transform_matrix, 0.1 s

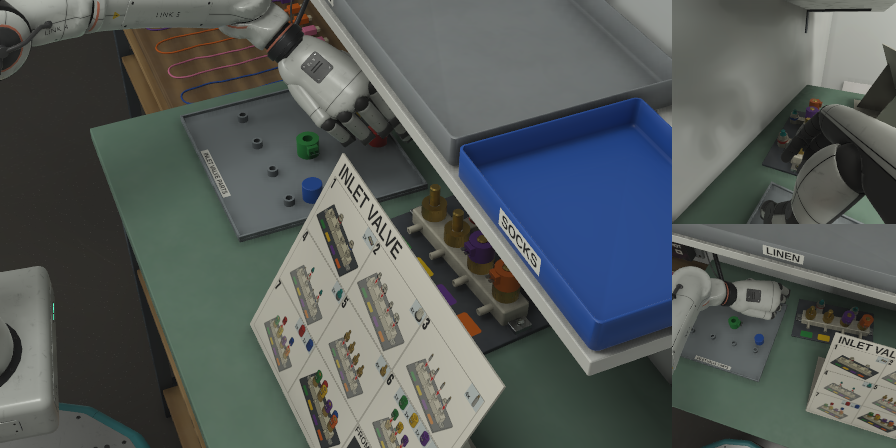R 753 165 118, 56 8 -82, 30 -95 11, 40, tips 22 24 176, 22 109 178, 9 62 105, -14 58 94, -30 55 85. Base. Camera 407 -1131 1130, 14 72 -68, 98 -22 -3
matrix: 0.771 0.295 0.564 0.753 0.306 -0.949 0.078 0.165 0.558 0.112 -0.822 0.118; gripper: 0.040; thumb: 0.022 0.024 0.176; index: 0.022 0.109 0.178; middle: 0.009 0.062 0.105; ring: -0.014 0.058 0.094; little: -0.030 0.055 0.085
base: 0.000 0.000 0.000

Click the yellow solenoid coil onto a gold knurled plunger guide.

matrix: 0.761 0.407 0.506 0.736 0.414 -0.904 0.105 0.219 0.500 0.130 -0.856 0.106
